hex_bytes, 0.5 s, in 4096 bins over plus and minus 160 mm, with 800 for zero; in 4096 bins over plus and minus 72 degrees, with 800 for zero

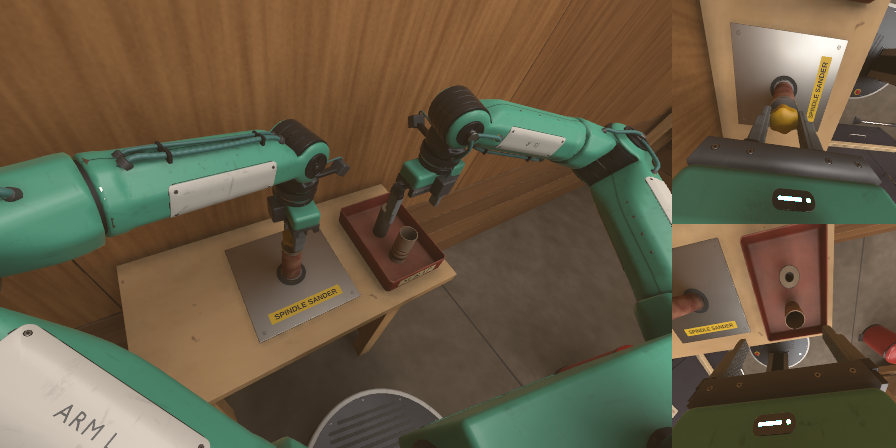R 217 441 416, 0 100 1, 88 0 48, 110. L -19 490 357, 0 100 0, 43 0 -90, 38. Base. Camera 638, 10 77 63, 99 -13 0

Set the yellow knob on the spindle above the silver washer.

80080080080080080000D7F78267F6800803E24FFF800800800
